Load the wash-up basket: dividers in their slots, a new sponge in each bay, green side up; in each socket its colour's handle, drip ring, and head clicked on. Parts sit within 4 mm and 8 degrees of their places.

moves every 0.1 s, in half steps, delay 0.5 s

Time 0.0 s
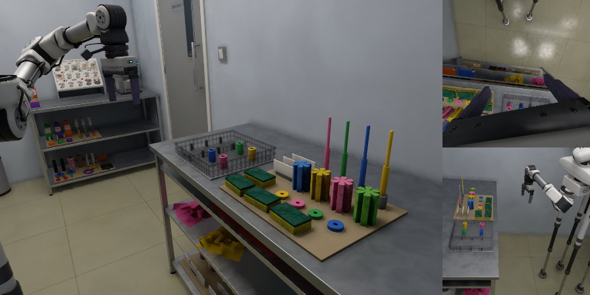C520 R425540475500600500422500562110e348503517

hold
B503498498
B510494491
B521487482
B533479472
B543472464
B550467457
B554464453
B557462450
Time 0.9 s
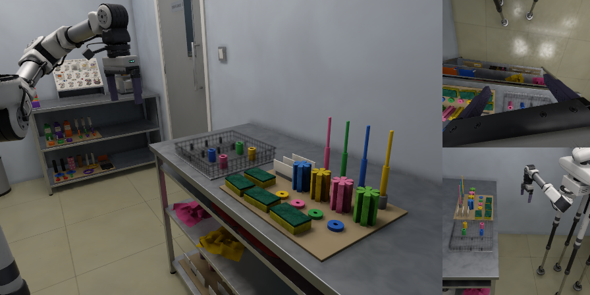C520 R428540474500600500423500563110e351503517

B558461449
B557462450
B554464453
B548468457
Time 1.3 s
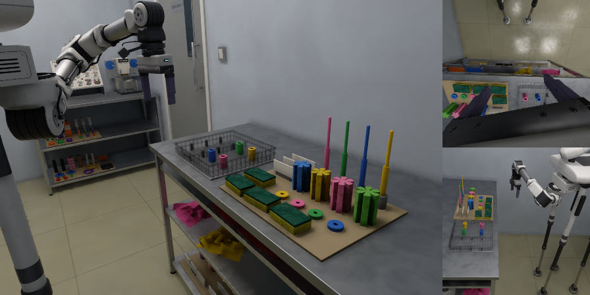C520 R457540469500600500430500571110e380503519

B541473464
B532479472
B522486481
B510494491
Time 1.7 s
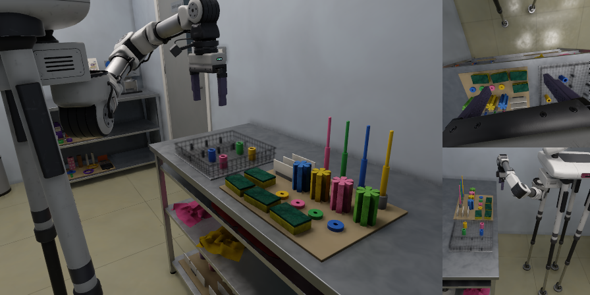C520 R494540457499600500440499580110e425503517

hold
hold
hold
hold
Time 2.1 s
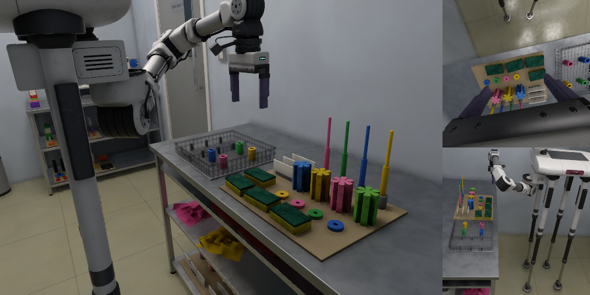C520 R516540447499600501448499585110e457502512

hold
hold
R505508509500492500460
R513520516500484500460
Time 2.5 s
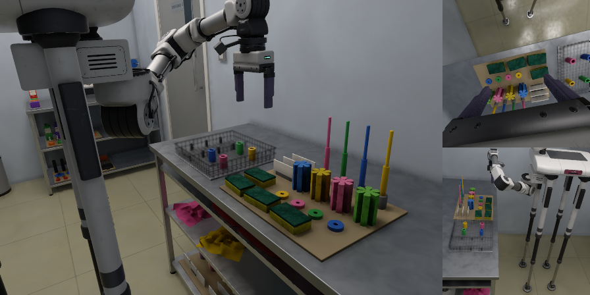C520 R518540445500600500449500586110e462502511

R520532528497472501460
R524540534496464500500
R528546540496460500460
R528548540498460499460
R528548542498460499460
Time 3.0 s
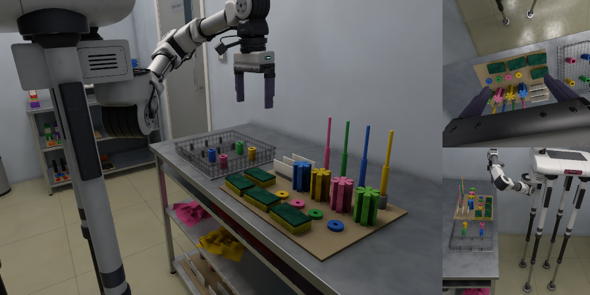C520 R519541445500600500448499585110e462503511

R528546540497460501460
R530546541497458501469
R530546541497458501500
R529548543498460499500
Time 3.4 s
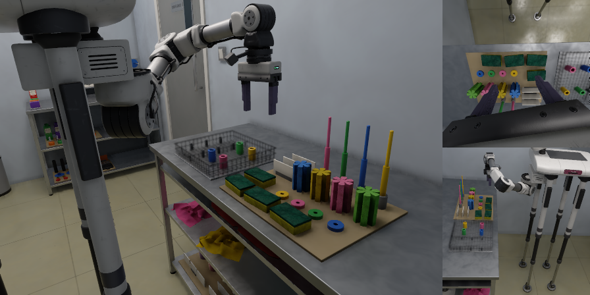C520 R524548451499600498430501571071e459505513

R528548542498460499500
R528546540498460499500
R528546540496458500500
R530546541496458500500
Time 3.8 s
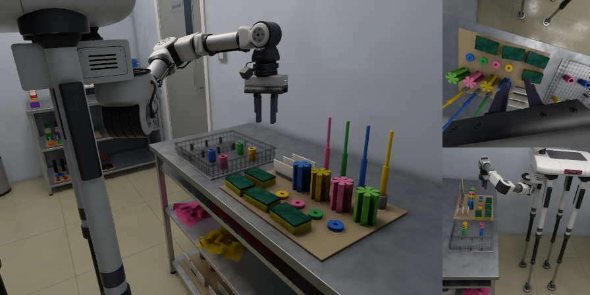C520 R529558460499600496413501549026e457508514

R530548541498460499500
R530546541498460499500
R528546540497460501500
R530546541497458501500
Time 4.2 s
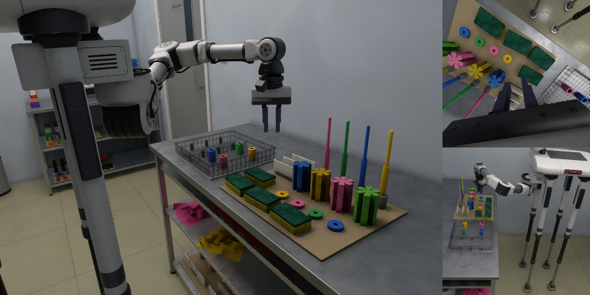C520 R535567468500600495403502522024e456511515

R530548541498460499500
R529546543498460499500
R527546540498460499500
R522538531498466499500
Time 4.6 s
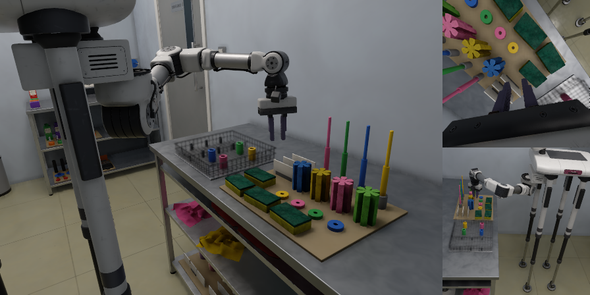C520 R541577476502600493400501494024e457515517

R515532522498474499500
R510530513
R507530509500494500500
R503522503
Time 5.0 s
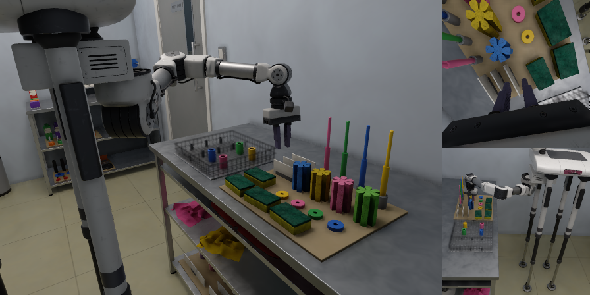C520 R547586484504600491406500466024e459519517

R501508503500500500500
R500500500
hold
hold
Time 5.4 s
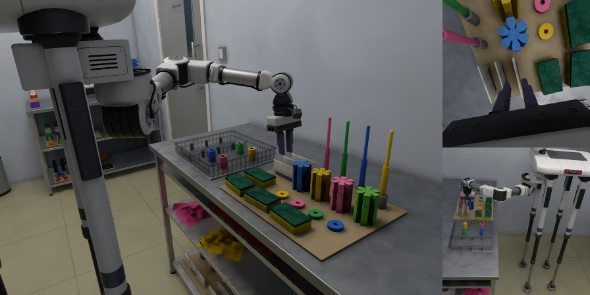C520 R550593489505599491414500449024e461523518

R496514498
R493530497499502502500
R492544499
R494548498
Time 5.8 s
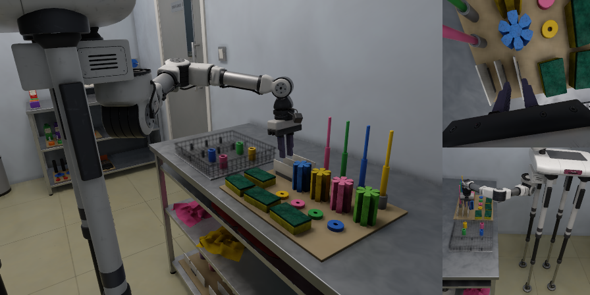C520 R551596490505599491414500449024e461524518

R496542498
R498532499500500500477
R500518500
hold
R500502500
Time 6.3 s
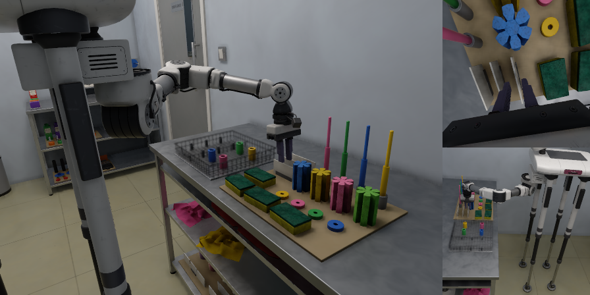C520 R550601489504599491414499450024e462526518

hold
hold
hold
hold
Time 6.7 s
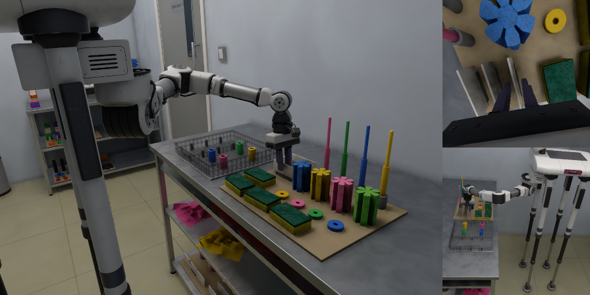C520 R549608489504599490414499450024e462530519

R500480500
R497456501
R489426511
R473412521
R451428542
R428456561498500499500
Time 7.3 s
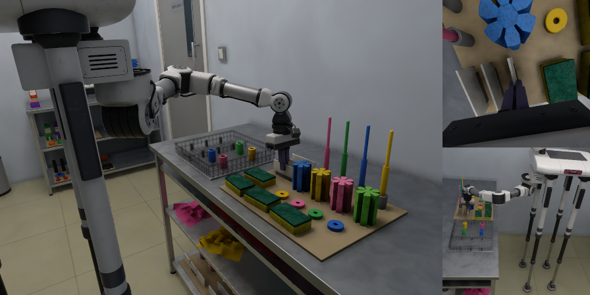C520 R549608489504599491414499450003e462530519

R417482573
R413492576
R413498576498500499500
R413500576
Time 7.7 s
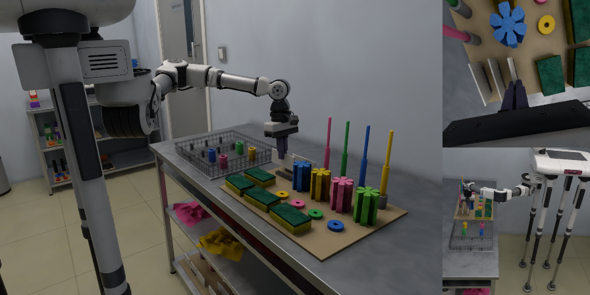C520 R547596491505599491414499449003e458523518

R412500578498500499500e411502488
R411500575498500499500e418500484
R411498575
R413498576498498499500
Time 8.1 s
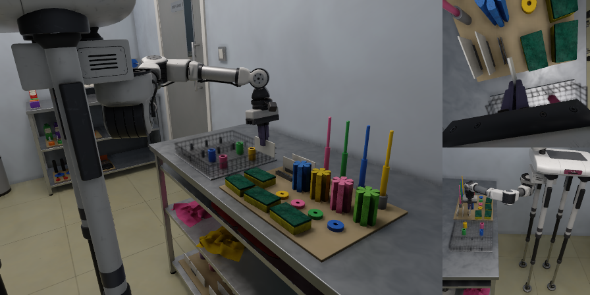C520 R532590504505599490414499450003e440521520

R412498578
R413498576498500499500
R413498576
R413498576498500499500
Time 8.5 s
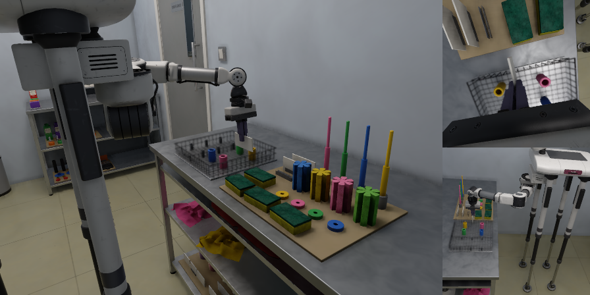C520 R514589519506599488414500450003e421522517

R413498576
R417498573498500499500
R428498563
R442502549
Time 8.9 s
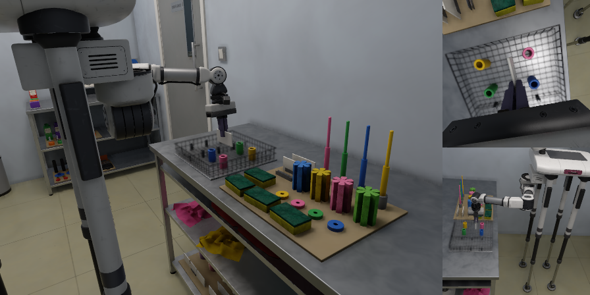C520 R499589533507599487414500449003e407523513

R459506535500500500500
R473510523
R482516516
R486522512
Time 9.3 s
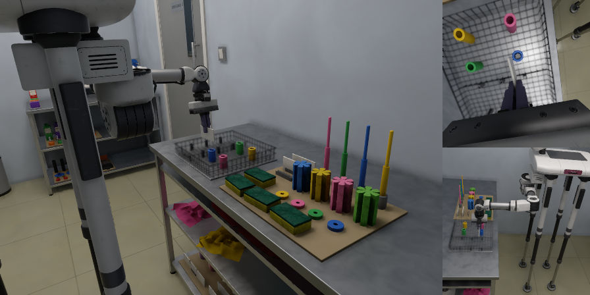C520 R482589548508599486414500449003e399526510

R492526508
R496524505
R500516500
R500506500
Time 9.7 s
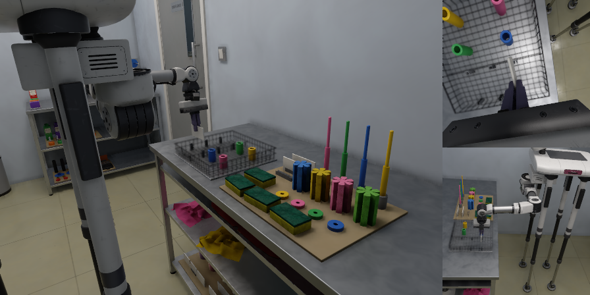C520 R470590557509598485414500449003e396527508

hold
hold
hold
R501510498
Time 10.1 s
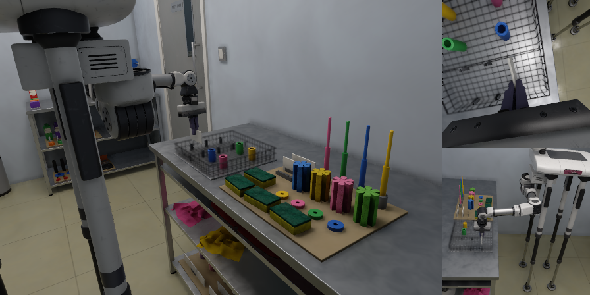C520 R469594559509598485414500449003e396530509

R501520498
R501524498
R499520502
R499518502502500501500
R499518502504500502500
